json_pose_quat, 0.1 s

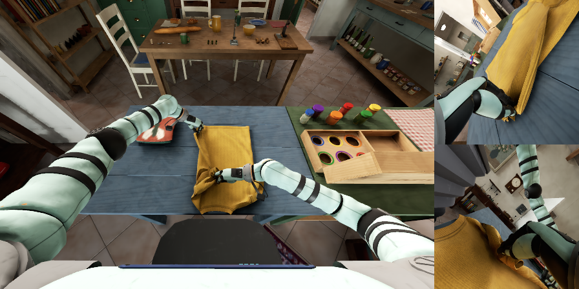R 327 0 842, 5 50 -86, 8 86 50, 0, tips 11 43 103, 18 37 104, 2 43 107. L 603 106 815, 14 -5 -99, 5 100 -4, 0, tips 11 -31 105, 18 -41 105, 2 -42 106. Base. Head 0 50. Camera 125 9 1393, 56 0 -83, 0 -100 1
{"right": {"position": [0.327, 0.000, 0.842], "rotation": [0.012, 0.045, 0.964, 0.261], "gripper": 0.000, "thumb": [0.011, 0.043, 0.103], "index": [0.018, 0.037, 0.104], "middle": [0.002, 0.043, 0.107]}, "left": {"position": [0.603, 0.106, 0.815], "rotation": [0.068, 0.022, 0.997, -0.024], "gripper": 0.000, "thumb": [0.011, -0.031, 0.105], "index": [0.018, -0.041, 0.105], "middle": [0.002, -0.042, 0.106]}, "base": [0.000, 0.000, 0.000], "head": [0.001, 0.872]}

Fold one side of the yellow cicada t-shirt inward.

{"right": {"thumb": [0.018, 0.074, 0.082], "index": [0.014, 0.015, 0.090], "middle": [0.005, 0.026, 0.097]}, "left": {"position": [0.604, 0.105, 0.819], "rotation": [0.067, -0.002, 0.998, -0.014], "thumb": [0.018, -0.072, 0.081], "index": [0.015, -0.017, 0.090], "middle": [0.005, -0.028, 0.097]}, "head": [-0.001, 0.872]}
